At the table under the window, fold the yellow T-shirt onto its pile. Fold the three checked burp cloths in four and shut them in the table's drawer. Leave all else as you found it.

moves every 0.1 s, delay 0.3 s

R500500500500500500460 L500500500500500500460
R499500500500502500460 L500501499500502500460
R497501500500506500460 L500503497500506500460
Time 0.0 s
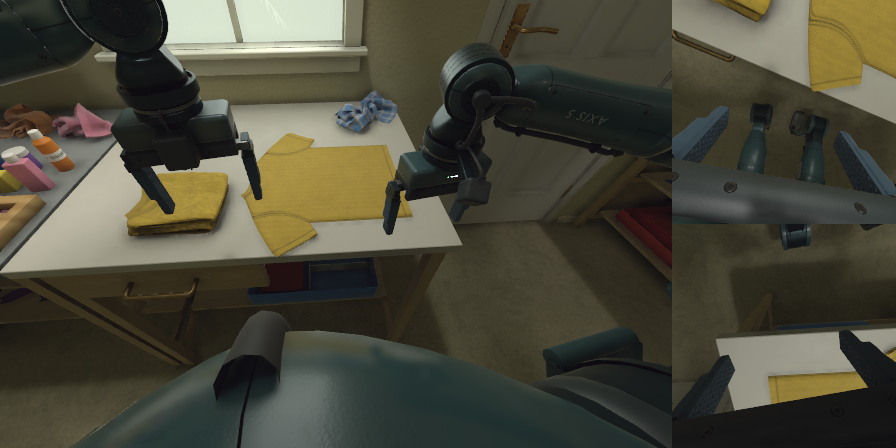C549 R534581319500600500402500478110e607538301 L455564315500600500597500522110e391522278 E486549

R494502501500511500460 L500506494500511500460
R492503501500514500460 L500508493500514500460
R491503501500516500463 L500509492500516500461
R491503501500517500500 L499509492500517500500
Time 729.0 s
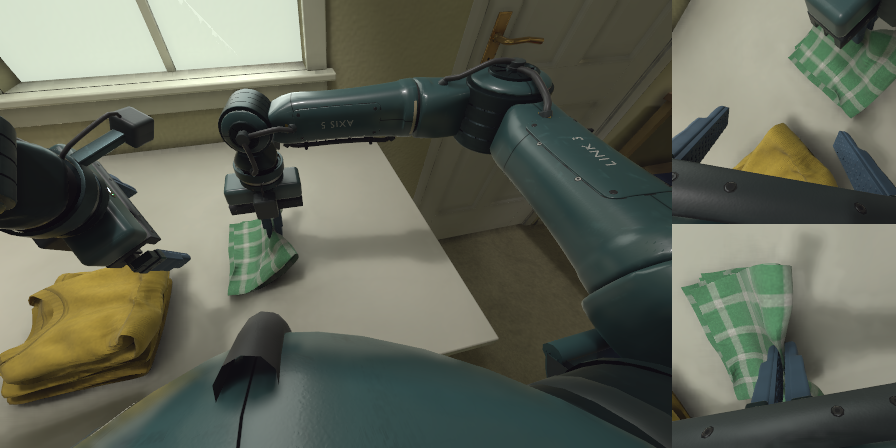C549 R469593325498600500598502521005e547535324 L437567306489585552565546439110e375509248 E486548

R497486498500494499500
R498490499501496499500
R499495500501498500500
R499498500500499500500
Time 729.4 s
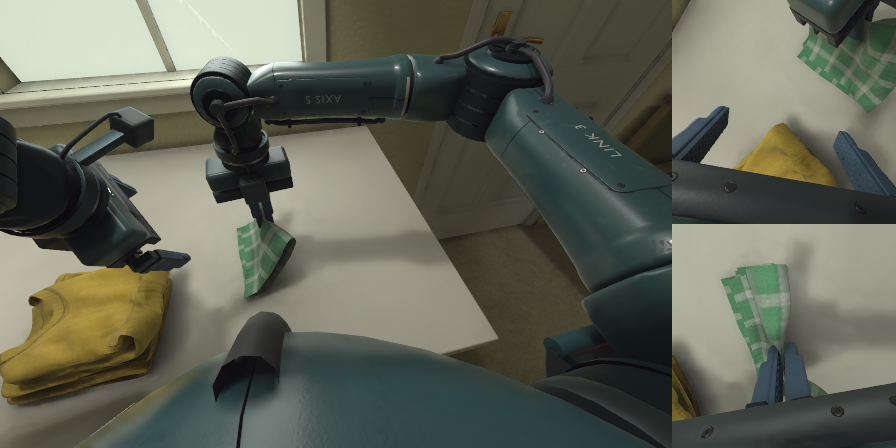C549 R467584323500600499595500532005e543531323 L437567306489585552564546439110e375509248 E486548

hold
hold
R499495499500502500500
R499489499500503500500
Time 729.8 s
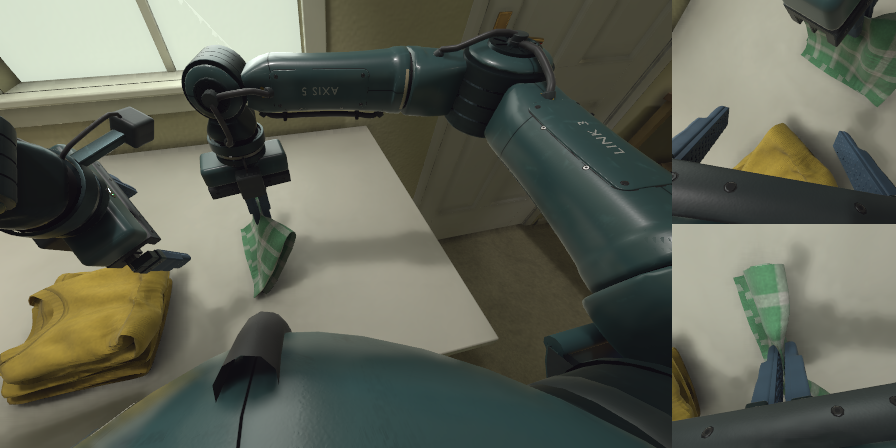C549 R466582323501600500594499534005e542529323 L437567306489585552564546439110e375509248 E486548

R499483499500505500500
R500481498500506500500
R501480497501506501500
R503481497501504501500
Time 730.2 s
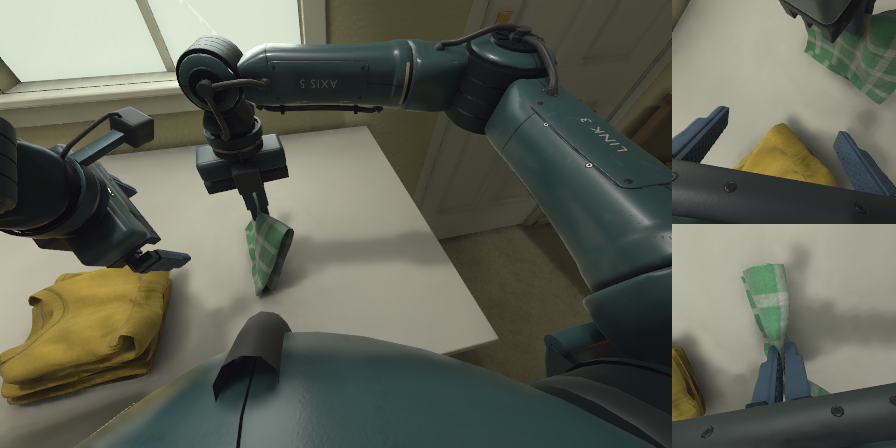C549 R466579323500600500595500531005e542528322 L437567306489585552564546439110e375509248 E486548

R507483499502503500500
R511484500502503500500
R515487499502502500500
R516489499502501500500
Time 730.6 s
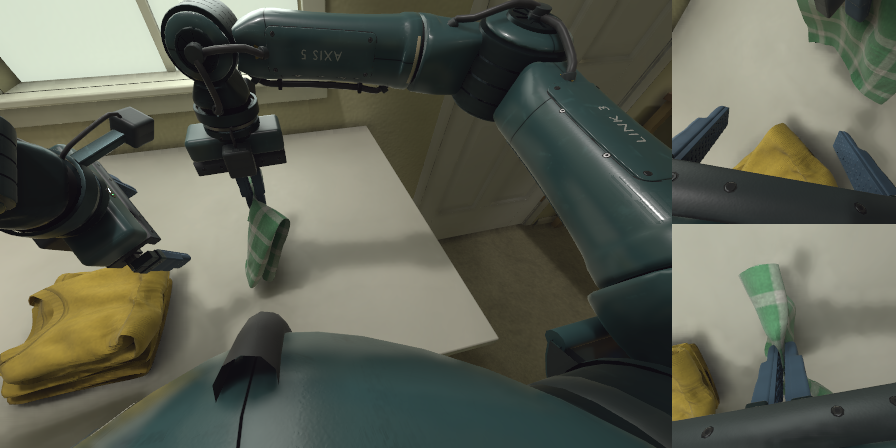C549 R467571322499600501597500524005e542524322 L437567306489585552564546439110e375509249 E486548

R513492500502501500500
R509495500
R505498500
hold
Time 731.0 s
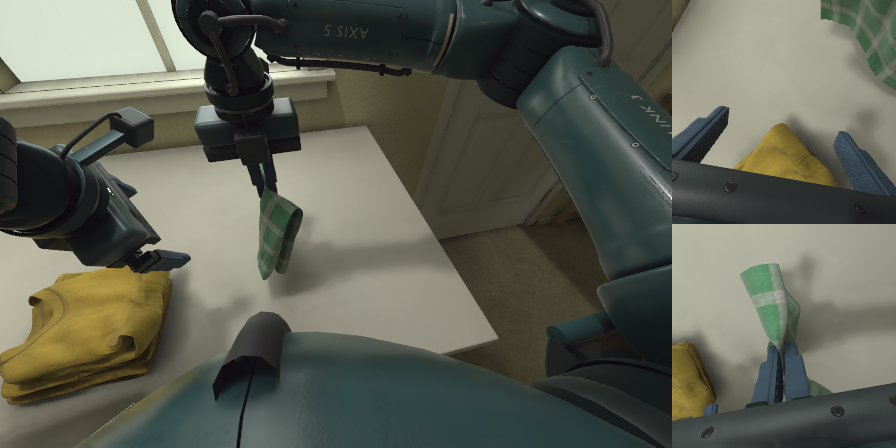C549 R473566321499600504598500522005e548520322 L437567306489585552564546439110e375509248 E486548

hold
hold
hold
hold
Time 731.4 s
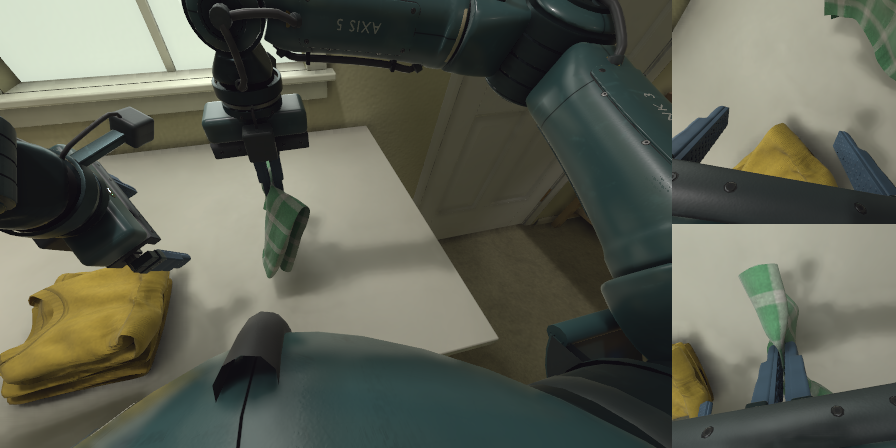C549 R475565321499600505598500521005e550520322 L437567306489585552565546439110e375509248 E486548

hold
hold
hold
hold
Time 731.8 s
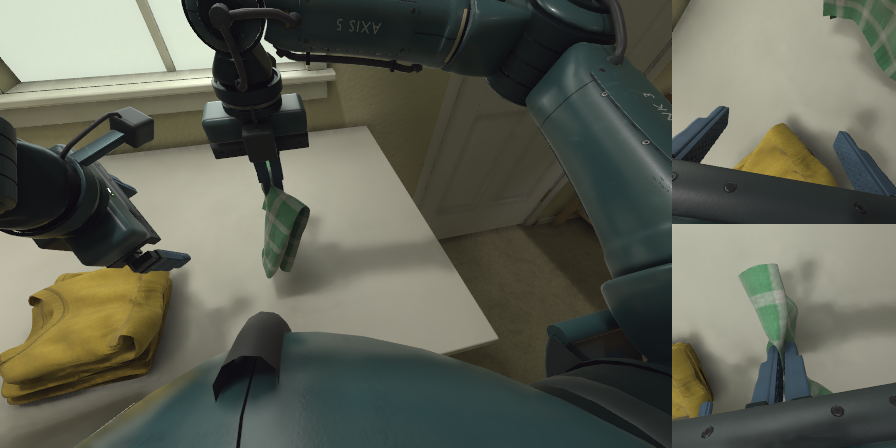C549 R475565322499600505598500521005e550520322 L437567306489585552565546439110e375509248 E486548

hold
hold
hold
hold
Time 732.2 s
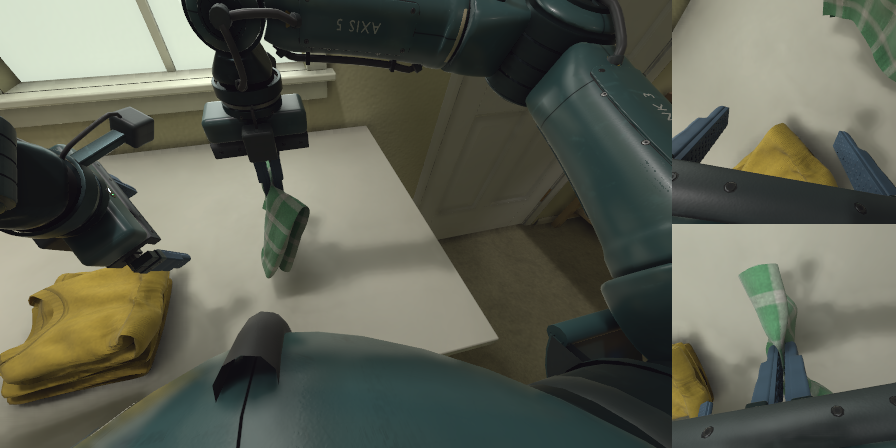C549 R475565322499600505598500521005e550520322 L437567306489585552564546439110e375509248 E486548

B497502500
B491505500
B483510500
B475514499
B467519499
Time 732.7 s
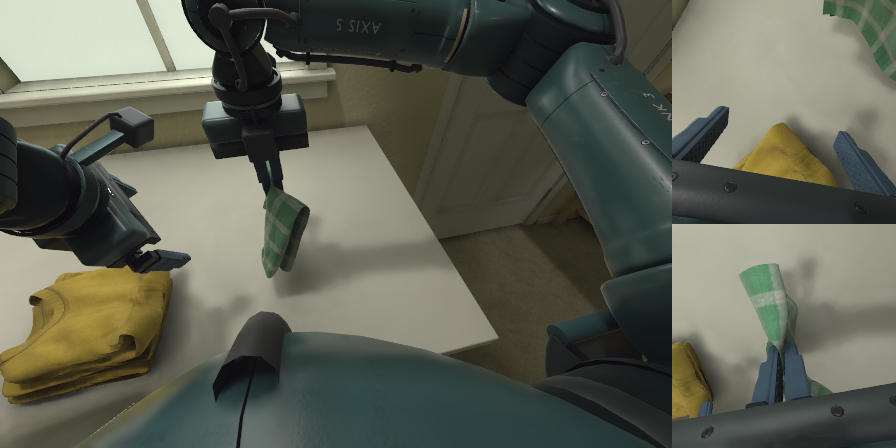C549 R475565321499600505598500521005e550520322 L437567306489585552564546439110e375509249 E486548

B461522499
B455526499
B450528499
B445531499
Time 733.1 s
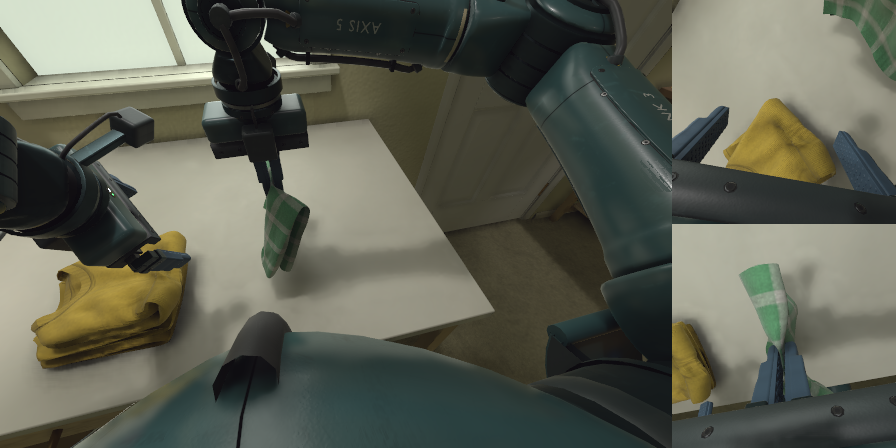C549 R475565321499600505598500521005e551520324 L437567306489585551564546439110e375509251 E486548

B442533499
B440535498
B439535498
B438536499
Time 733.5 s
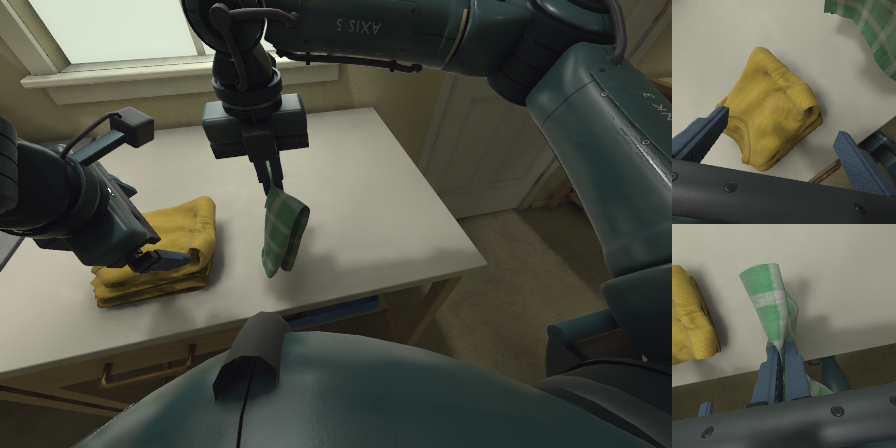C549 R475565321499600505598500521005e551520325 L437567306489585552564546439110e376509252 E486548

L500500500 B438535499
B440534499
B443533498
B446531498
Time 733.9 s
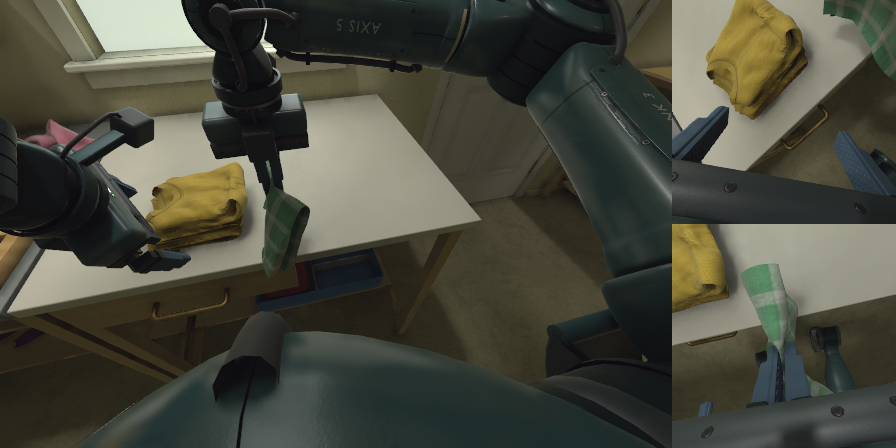C549 R475565322499600505598500521005e551520325 L437567306489585552564546439110e376509252 E486548

B451528499
B456525499
B463521499
B469517499
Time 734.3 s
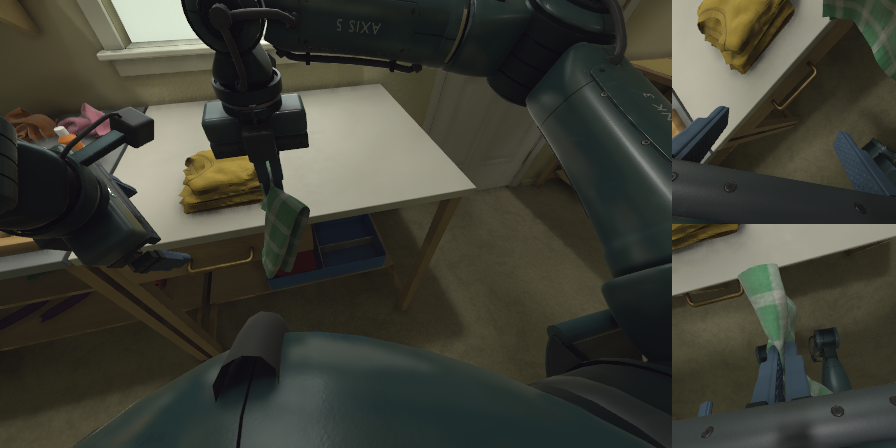C549 R475565322499600505598500521005e551520325 L437567306489585552565546439110e376509252 E486548

B476513500
B484510500
R500500501 B492505500
hold
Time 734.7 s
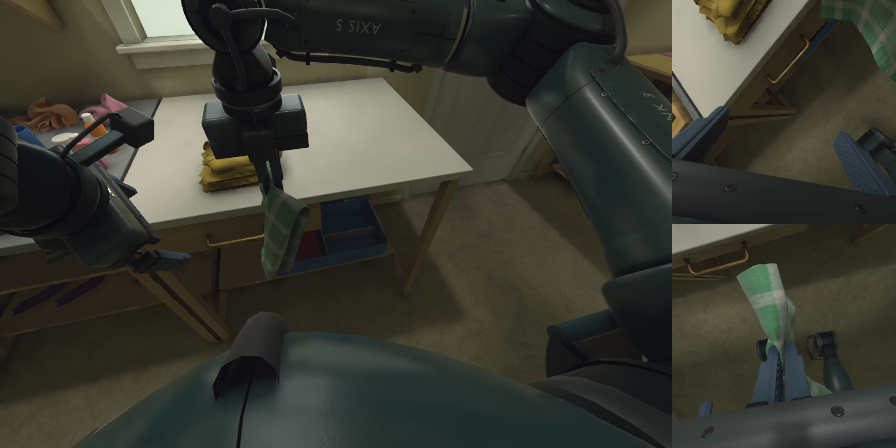C549 R475565322499600505598500521005e550520322 L437567306489585552564546439110e375509249 E486548

hold
hold
hold
hold
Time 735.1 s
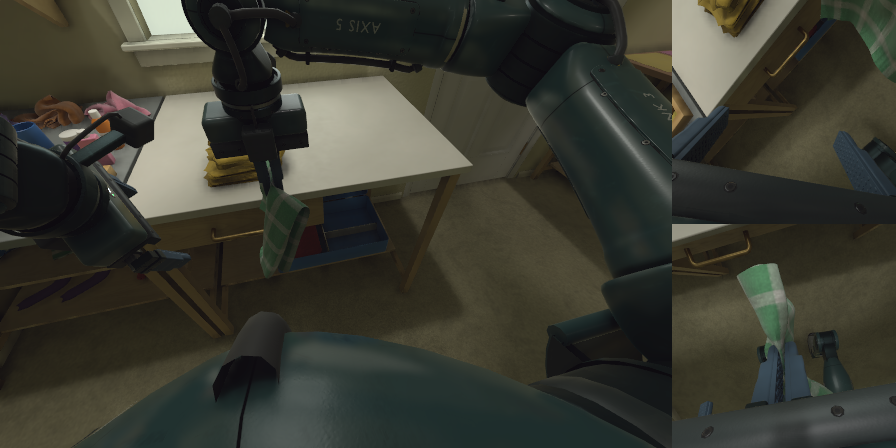C549 R475565322499600505598500521005e550520321 L437567306489585552564546439110e375509248 E486548

hold
hold
hold
hold
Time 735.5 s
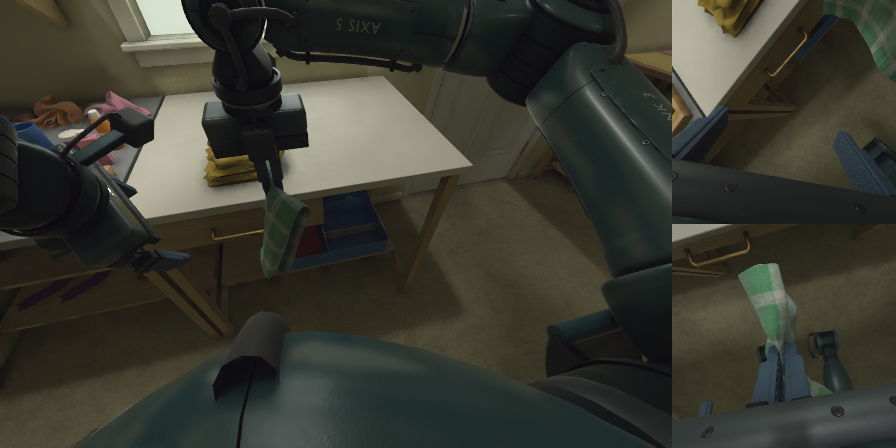C549 R475565322499600505598500521005e550520322 L437567306489585552565546439110e375509249 E486548

R504500502 L500507502501502502493
R509501504 L500516505502505505500
R514501507 L500524508503508507500
R516502508500499500500 L500529511504510509493
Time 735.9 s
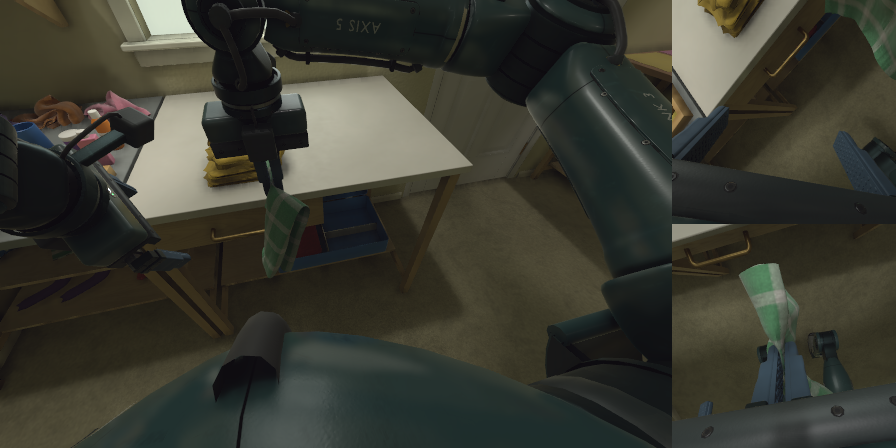C549 R475565322499600505598500521005e551520322 L437568306488584552563547438108e375509249 E486548

R517502508 L501531513504511509500
R517502509 L502530514504511509493
R517502509 L501529516504509508500e508511520
R516503509499499499500 L501528517503508507493
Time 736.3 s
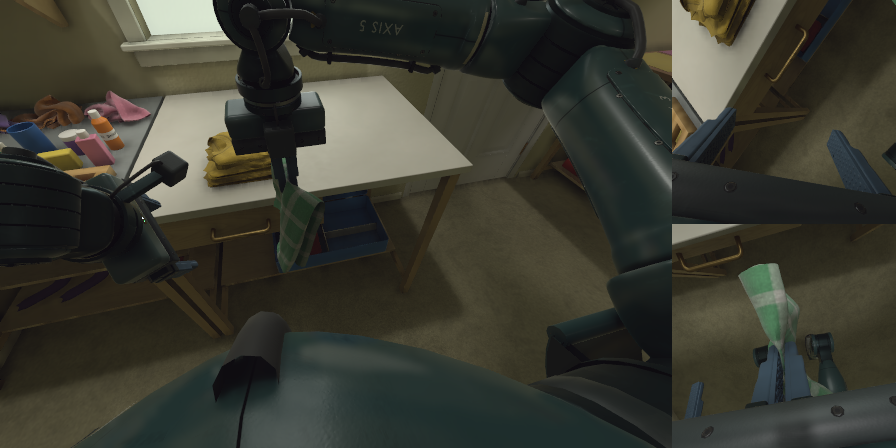C549 R481565325499600505598500522005e556521322 L437578310486581557551556434096e376512254 E486548

R515503509 L503527518502506506500
R513503509499500500500 L504526519502505505493
R513503509499500500500 L505525521502504504500
R513503509499500499500 L505524523501504504493
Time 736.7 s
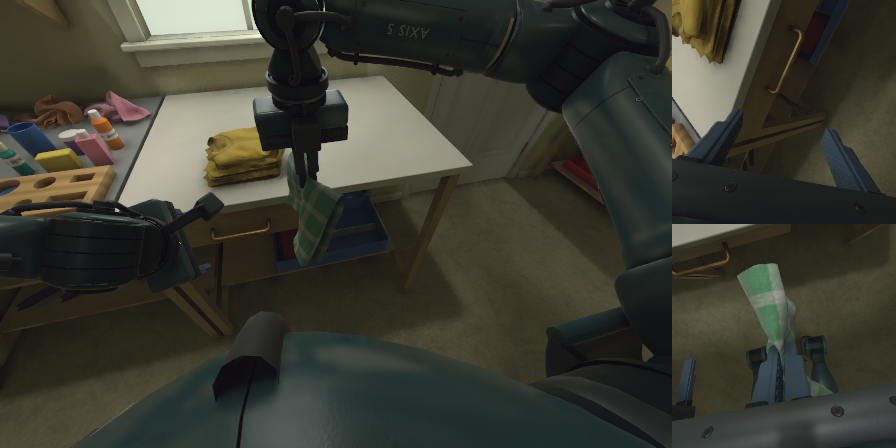C549 R488566328499600504597500523005e562522321 L437590317485576563535564431082e379518263 E486548

R513503510499500499500 L506524524501504504500
R513504510 L505524525502504504493e516513519
R514505510498500500500 L504524525502504504500e515512517
R514505510 L503523524501504503493e510519512
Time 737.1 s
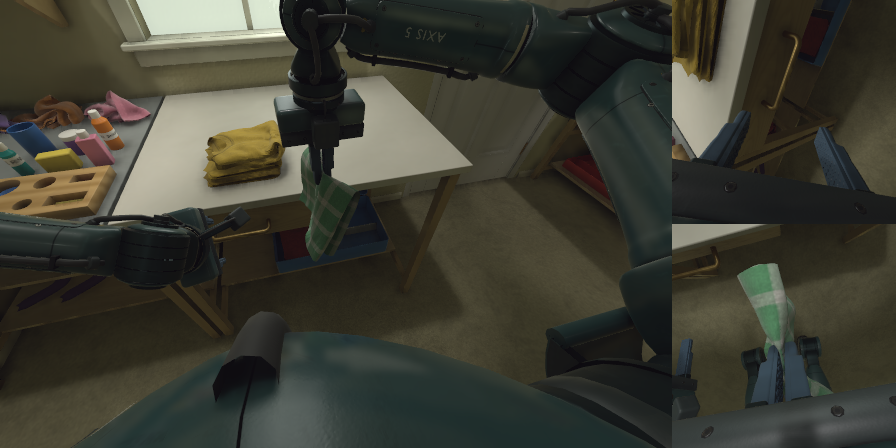C549 R493568332500600503597500523005e567524321 L440601326484574565526567431068e384524271 E486548

R516505510499500499500 L501523524501503503500e505525508
R517505510 L499523523501503503493
R517506510 L498522520
R517506509 L498519517500501500493
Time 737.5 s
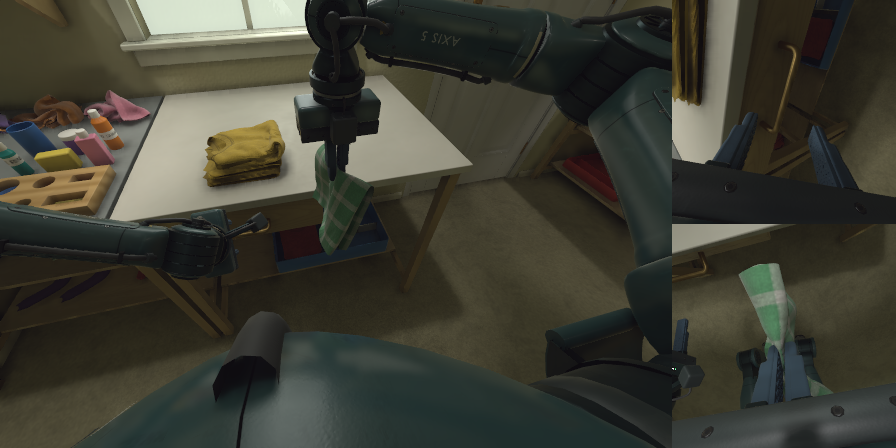C549 R500570337500600501597500523005e573526320 L441612338484571568518570431054e391533279 E486548

R513505507 L498514513
R509503505 L498509509501500500493
R505502502 L499505505
L500502502500500500493
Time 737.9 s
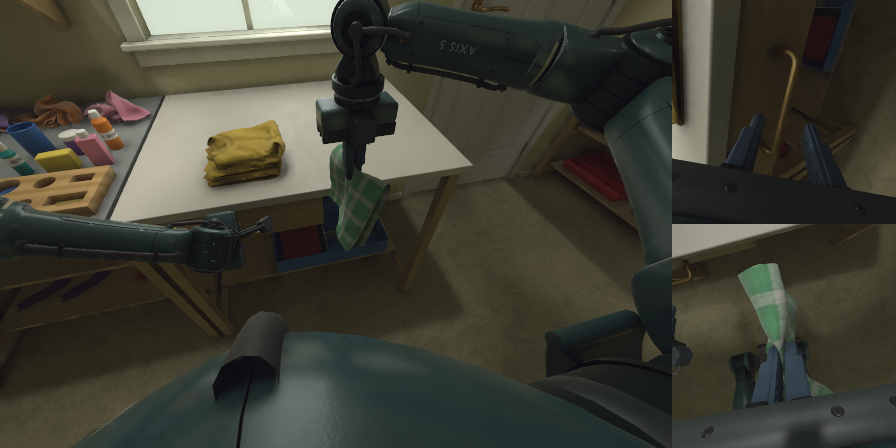C549 R506572340500600501597500523005e578527319 L441620345484571569516570431040e393538281 E486548

R500500500
hold
hold
hold
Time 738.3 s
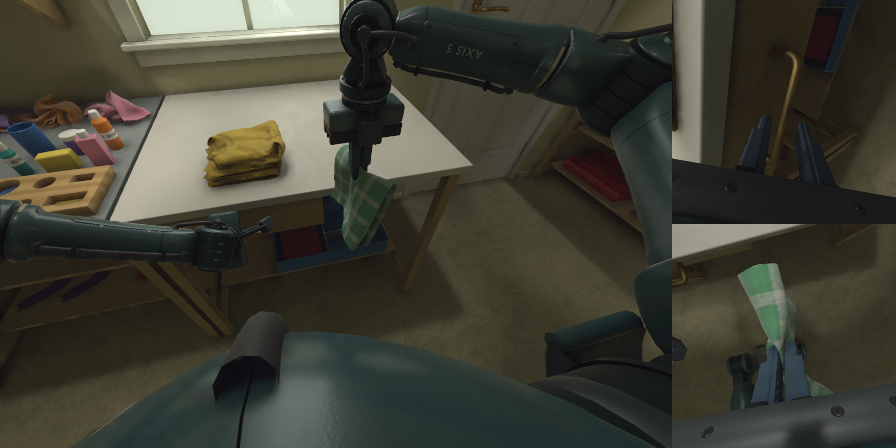C549 R508573341500600501597500523005e580528318 L440622347484571569516571431026e394540282 E486548

hold
hold
hold
L499501501
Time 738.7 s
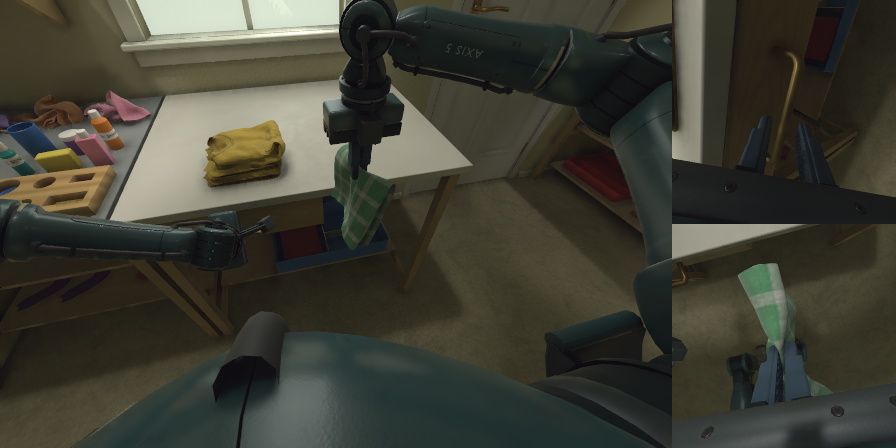C549 R508573341500600501597500523005e580528318 L440622347484571569516571431026e394540282 E486548

L499503502
L499504503
L499504504
L499504504
L499505504
L499504504
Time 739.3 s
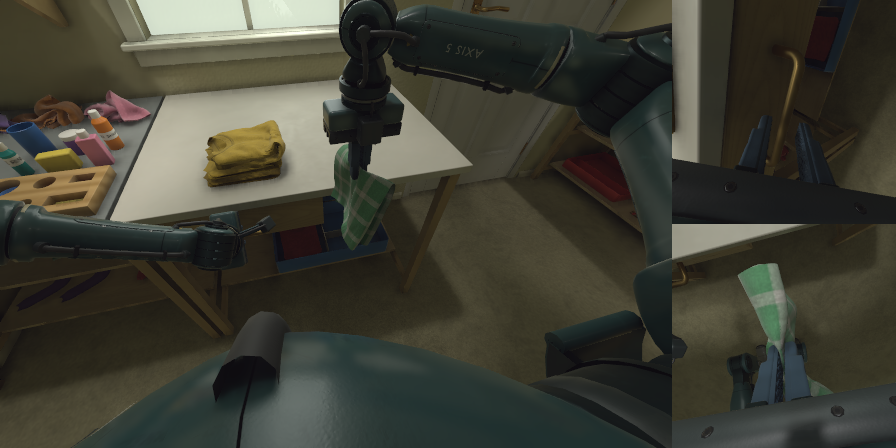C549 R508573341500600501597500523005e579528318 L440623348484571569516571431026e394541282 E486548

L499504504
L499504504
L499504504
L499504504
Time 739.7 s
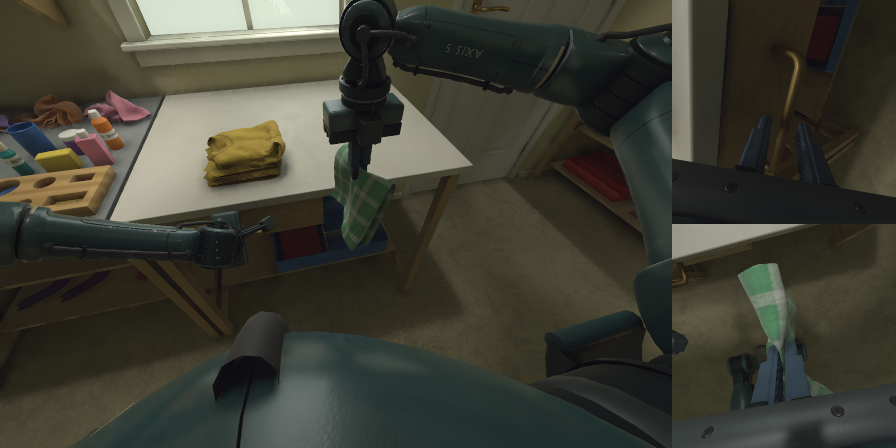C549 R508573341500600501597500523005e579528318 L440625350484571569516571431026e395542283 E486548

L499504504
L500504504
L500504504
L499504504
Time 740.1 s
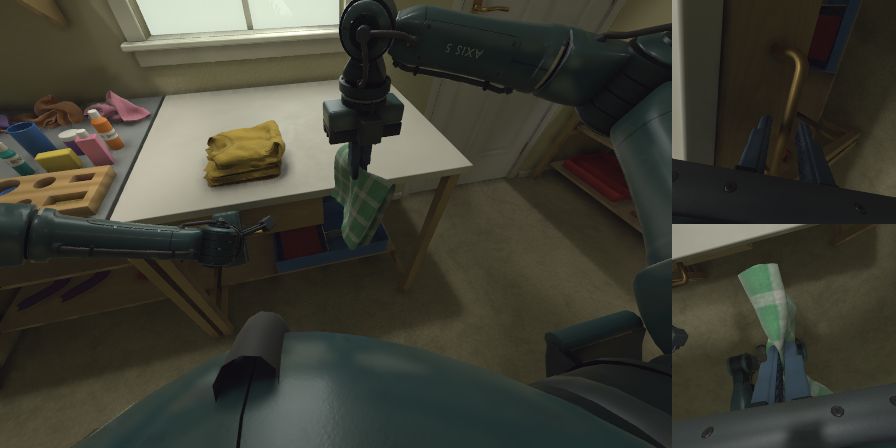C549 R508573341500600501597500523005e579528318 L439626352484571569516571431026e396544283 E486548

L498504503
L499503502
hold
hold
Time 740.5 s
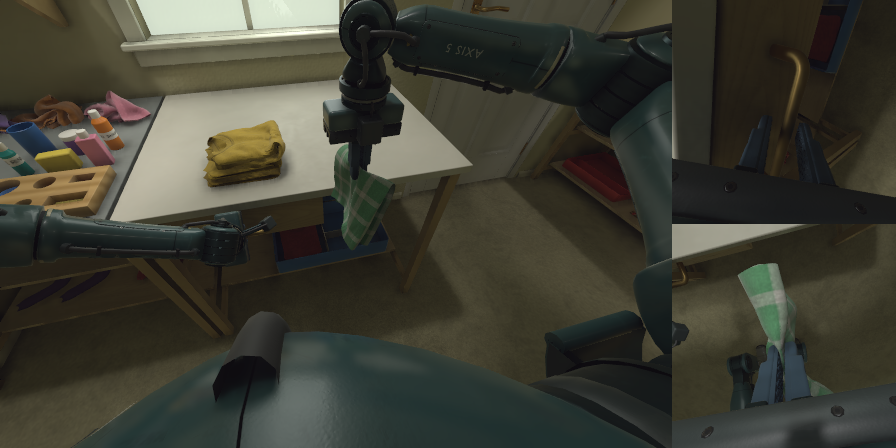C549 R508573341500600501597500523005e579528318 L439628353484571569516571431026e396545283 E486548

L500500500500500500474
hold
hold
hold
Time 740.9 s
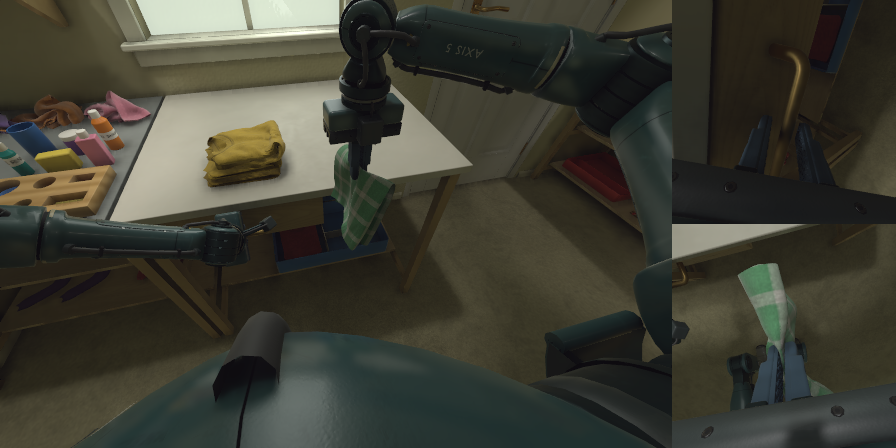C549 R508573341500600501597500523005e579528318 L439629354484571569516571431026e397545284 E486548

L500499500500500500500
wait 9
L500498500
hold
hold
L501498498
L502498493
L504497486
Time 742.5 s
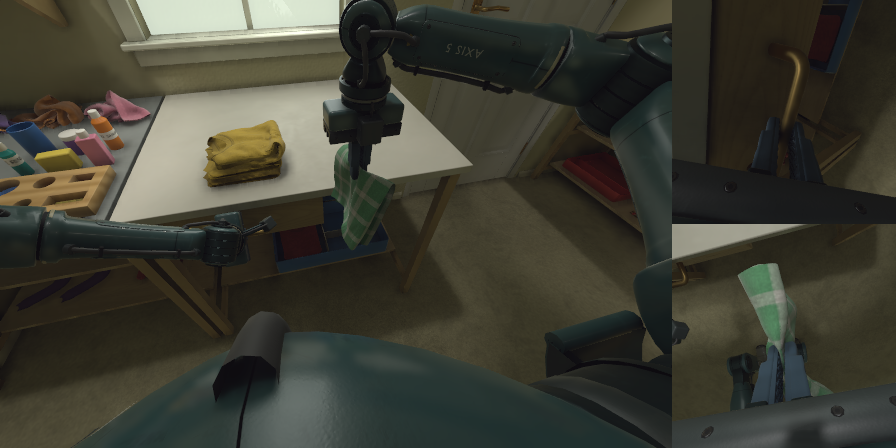C549 R508573341500600501597500523005e580528318 L439629354484571569516571431011e397545283 E486548

L507497477
L508497472
L509497470
L509497471
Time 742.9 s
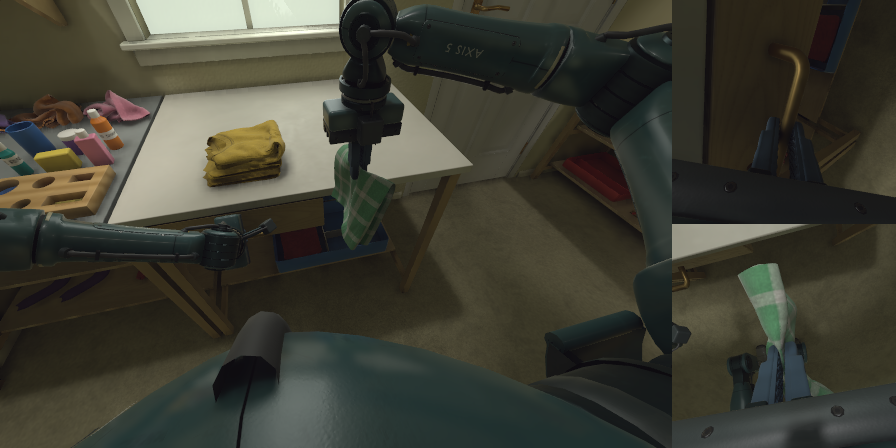C549 R508573341500600500597500523005e580528318 L439629350484571569517571431011e396545283 E486548

L509497471
L509497470
L509497470
L509497470
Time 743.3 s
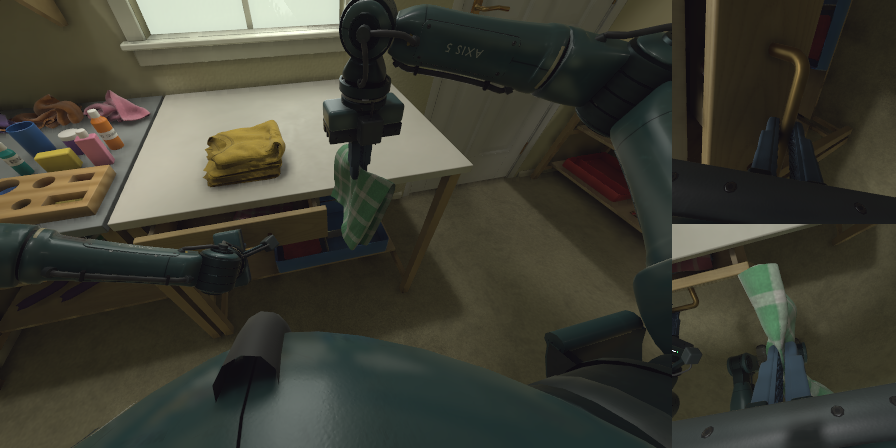C549 R508573341500600500597500523005e580528318 L442629340484570569517571432011e394547281 E486548

L509497471
L509497470
L510497470
L510497470
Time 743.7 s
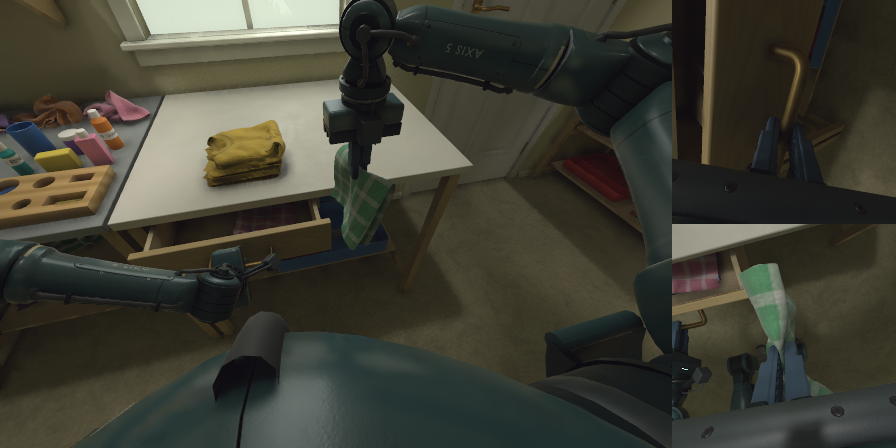C549 R508573341500600500597500523005e580528318 L445629329484570569517571432011e392549279 E486548

L510497470
L509497470
L509497470
L509497470
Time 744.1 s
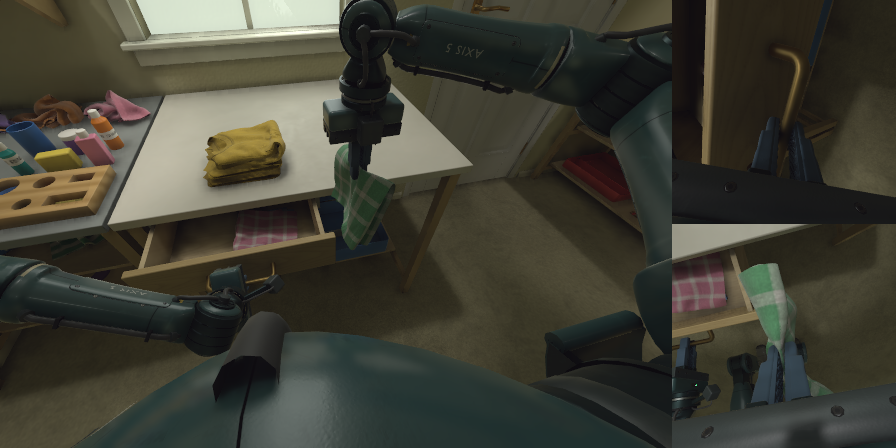C549 R508573341500600500597500523005e580528318 L447629318483570569517571432011e391552278 E486548

L509497469
L509497469
L509497469
L509497471
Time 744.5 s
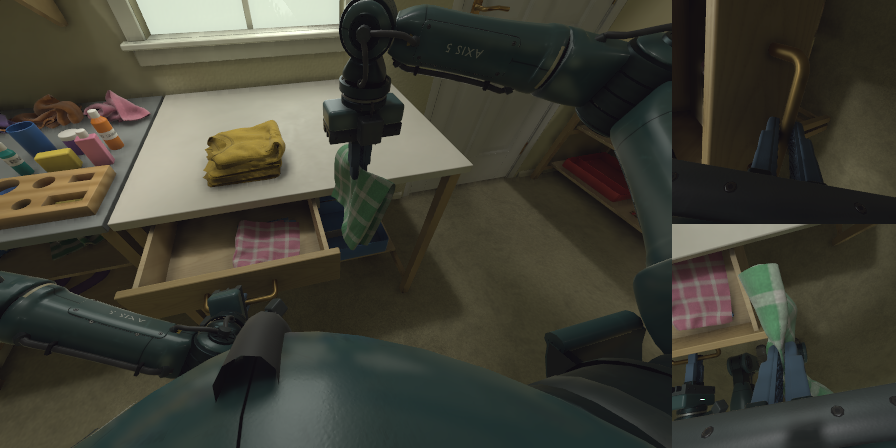C549 R508573341500600500597500523005e580528318 L450629307483570569517571432011e392557277 E486548

L508497473
L507497476
L505497481
L504497486
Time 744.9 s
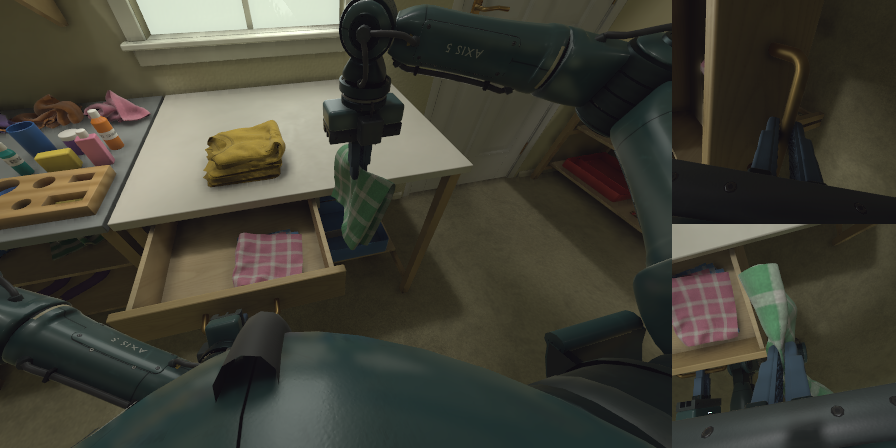C549 R508573341500600500597500523005e580528318 L452629296483570569517571432011e394563277 E486548

L503497491
hold
hold
R500506499
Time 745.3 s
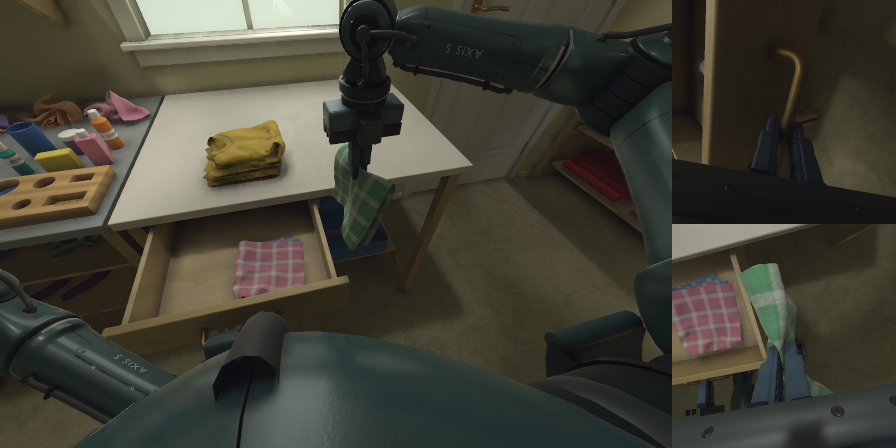C549 R508573341500600501597500523005e580528318 L454629290483570569517571432011e396567276 E486548

R500513499499501500500
R500520499
R500524500
R500525499
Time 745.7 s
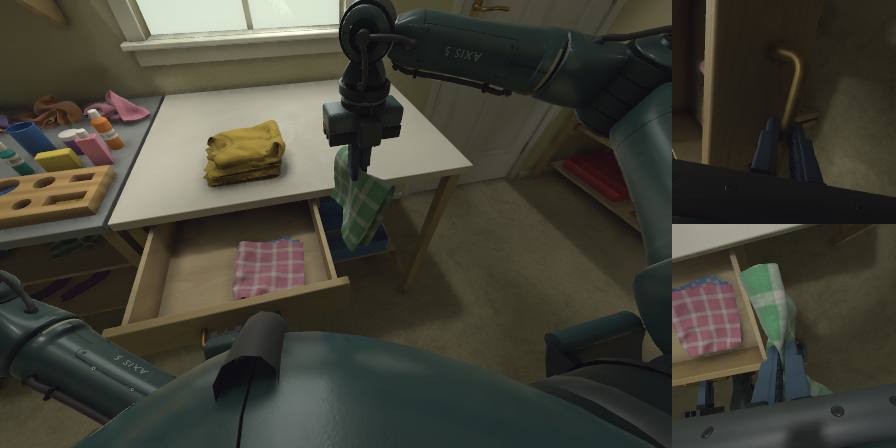C549 R508575341500600500597500523005e580528318 L454629290483570569517571432011e396567276 E486548

R499523500
R499520500
R498518499
R497515499
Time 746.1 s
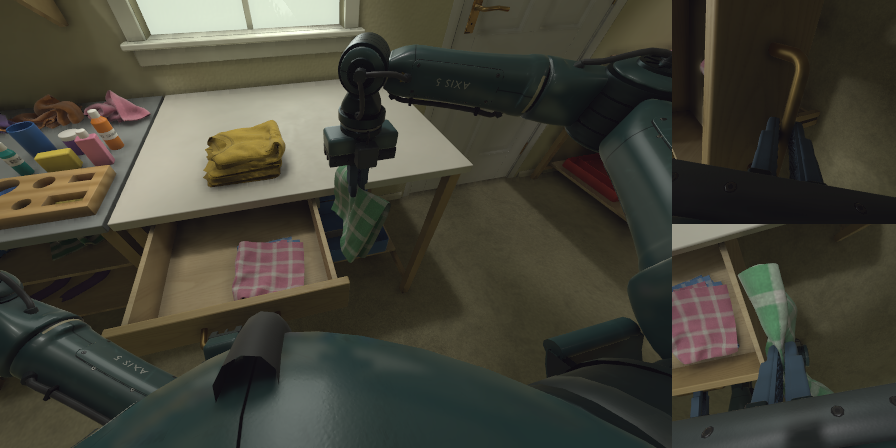C549 R508585341500600499597500522005e580533318 L454629290483570569517571432011e396567276 E486548

R495513499
R490510498500500499500
R484508496501500498500
R479508494501500498500
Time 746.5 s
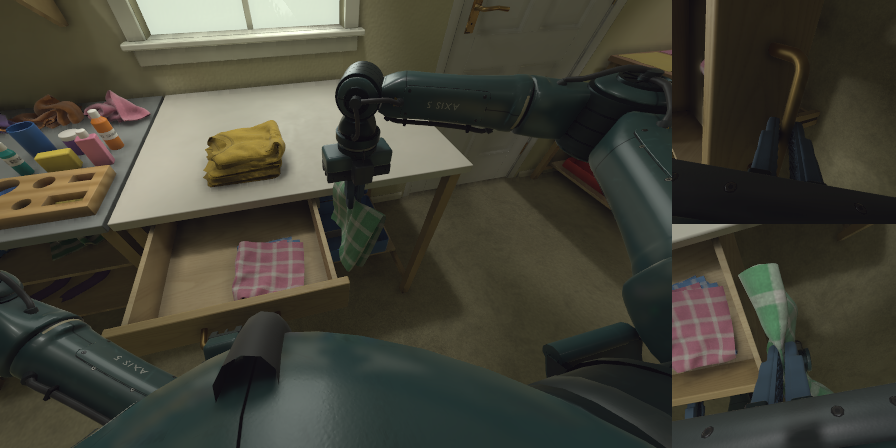C549 R506592341500600499597500522005e579536319 L454629290483570569517571432011e396567276 E486548

R477508493501500498500
R477507494501500498500
R477507494501500498500e475499505
R479508495500500498500
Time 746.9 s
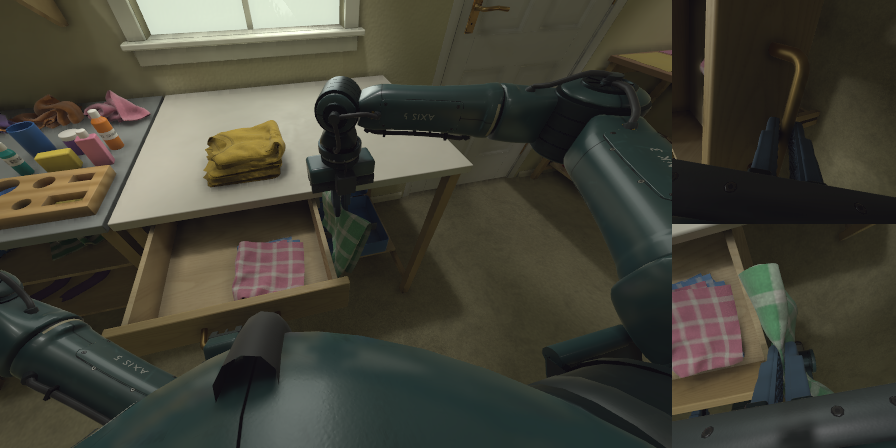C549 R499596340503600500597497522005e573538321 L454629290483570569516571432011e396567276 E486548

R480509495
R481510495501500498500
R482510495
R482510495501500498500
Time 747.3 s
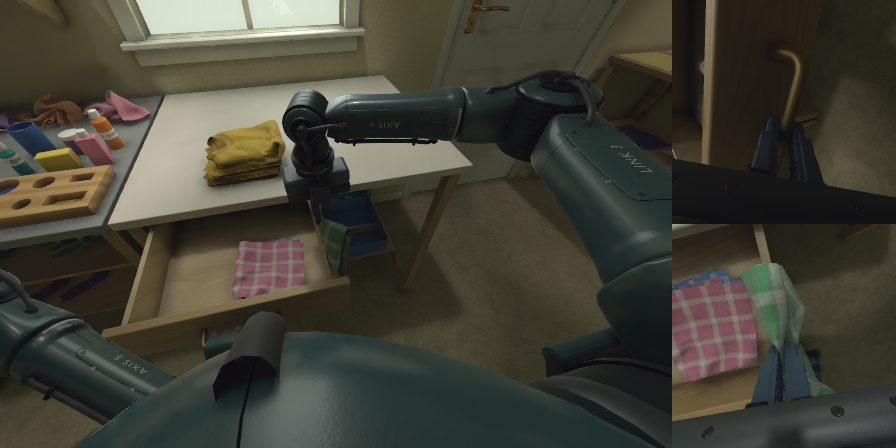C549 R490599338506600500597494522005e562539323 L454629290483570569516571432011e396567276 E486548

R482510495
R482511495501500498500
R482511495
R482511495501500498500
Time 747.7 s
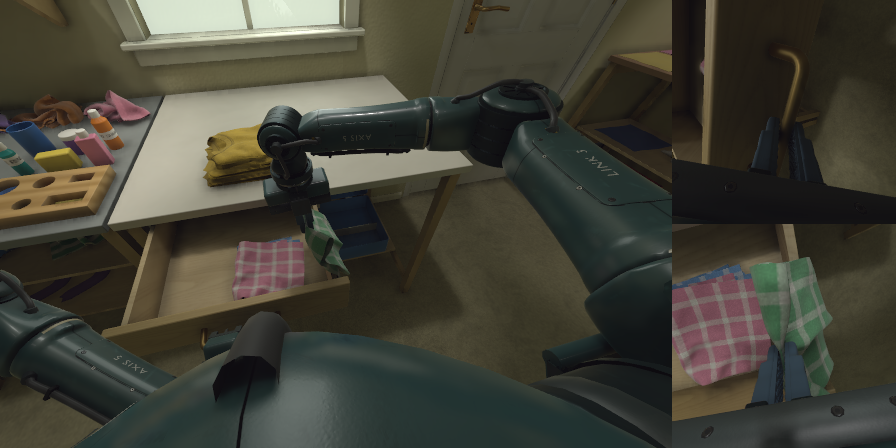C549 R482604336508600501597491522005e553541324 L454629290483570569516571432011e396567276 E486548

R483512495
R483513496500500498500
R484513496501500498500
R483513496501500498500
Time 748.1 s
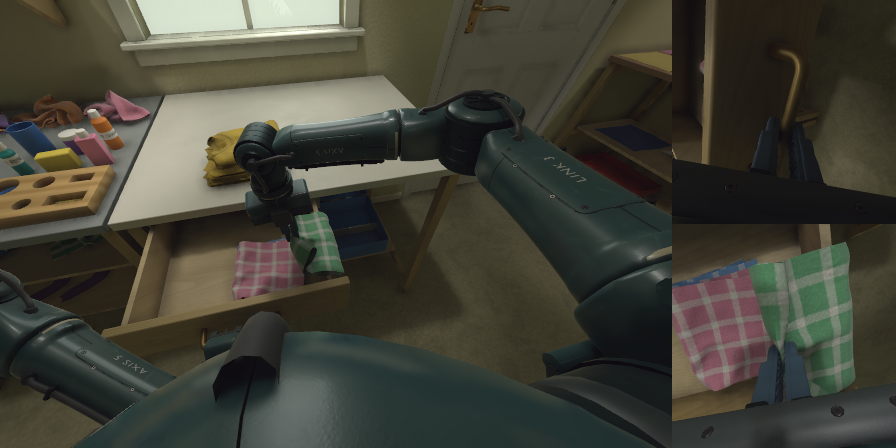C549 R474609334511599502597489522005e544543323 L454629290483570569516571432011e396567276 E486548

R483513495
R483513495501500498500
R483512496
R483512496501500498500
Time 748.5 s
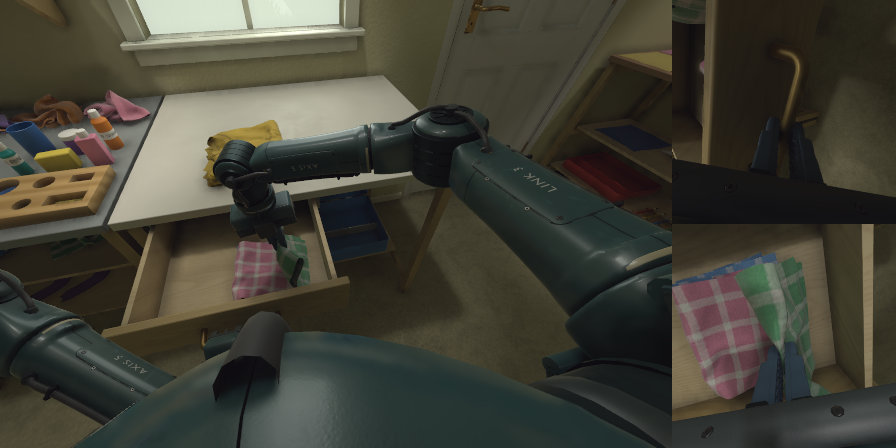C549 R467615332514599503597486522005e534547321 L454629290483570569516571432011e396567276 E486548

R483511496501500498500
R482511495501499497500
R482510495501500497500
R483509496
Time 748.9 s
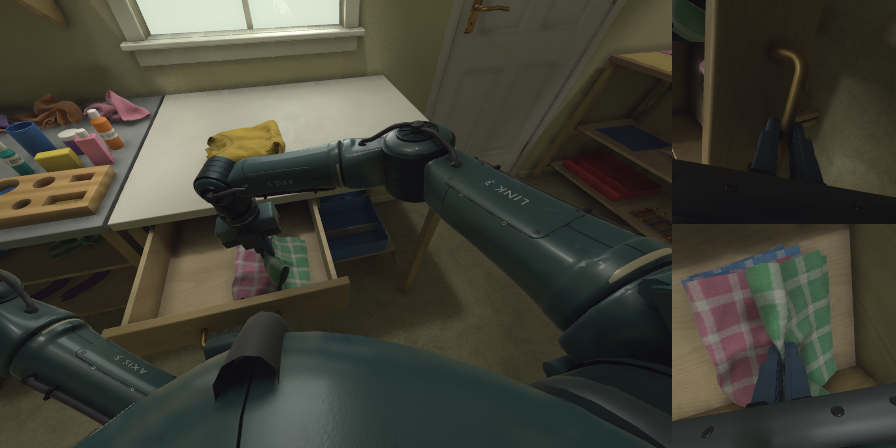C549 R459620330517599503596483522005e525550318 L454629290483570569516571432011e396567276 E486548

R485506497
R489504497
R492502497
R496501499
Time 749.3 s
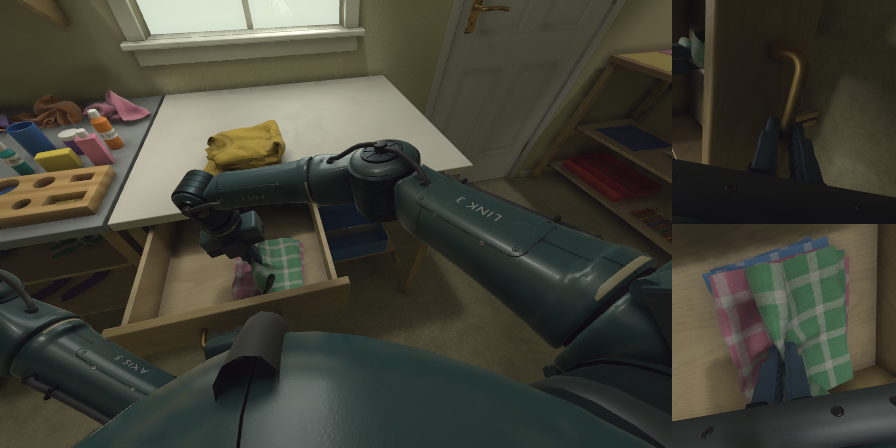C549 R452625329520598504596480522005e514553312 L454629290483570569516571431011e396567276 E486548

hold
R500500500
hold
R500499499500500499500
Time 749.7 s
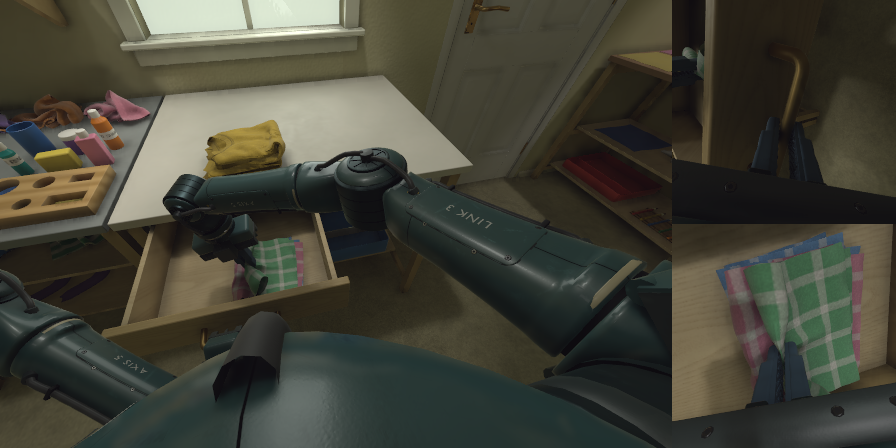C549 R449626328520598504596480522005e510554309 L454629290483570569516571431011e396567276 E486548

R500499499500502498500
R500500499501504497500
R500500500501506496500
R499500500501507495500
R498499500501506496500e487511487
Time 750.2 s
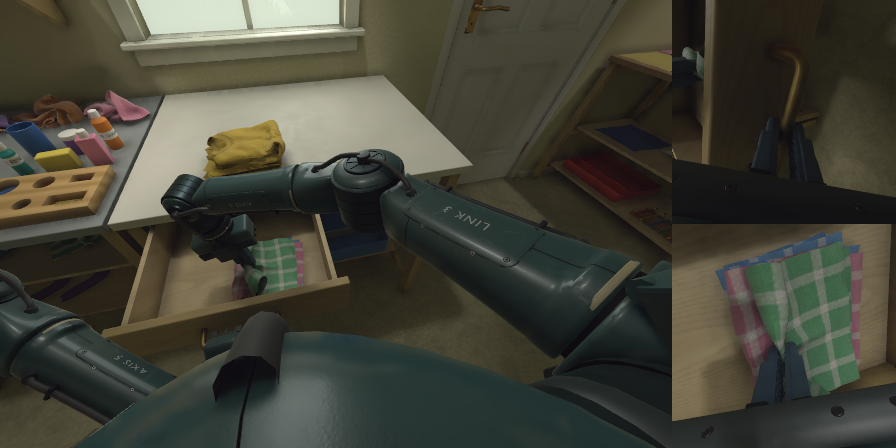C549 R449626328521598504596479520005e509554309 L454629290483570569516571431011e396567276 E486548

R499500499501504496500e492518486
R501500499501503497500
R502500500e500507496
R501499500501501500500
